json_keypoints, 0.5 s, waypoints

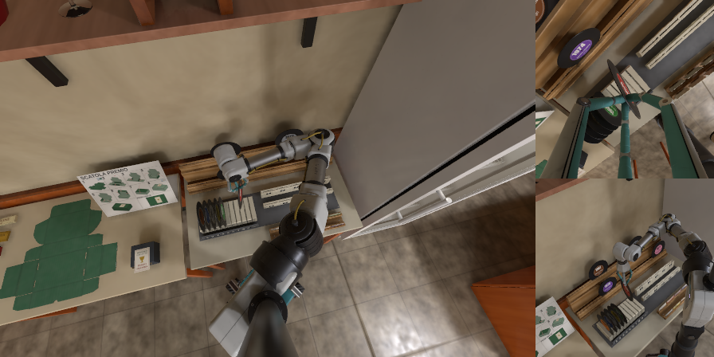R 407 -275 284, -2 -2 -100, -95 30 1, 0, tips 0 -3 199, 6 5 199, -4 3 199. Base. Head -49 64. Camera 15 -58 1270, 29 -32 -90, -75 -66 0
{"arm": {"points": [409.0, -272.5, 403.9, 416.0, -278.0, 283.8, 397.0, -271.9, 284.1], "thumb": [0.0, -2.9, 198.8], "index": [6.3, 4.7, 199.1], "middle": [-4.1, 3.3, 198.9]}, "base": [0.0, 0.0, 0.000], "head": [-0.850, 1.121]}

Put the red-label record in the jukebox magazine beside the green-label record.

{"arm": {"points": [421.8, -176.8, 373.5, 442.1, -182.2, 253.2, 396.9, -178.0, 253.9], "thumb": [0.0, 16.7, 190.4], "index": [-16.4, -9.7, 187.8], "middle": [18.2, -10.8, 187.4]}, "base": [0.1, 0.1, 0.000], "head": [-0.848, 1.121]}
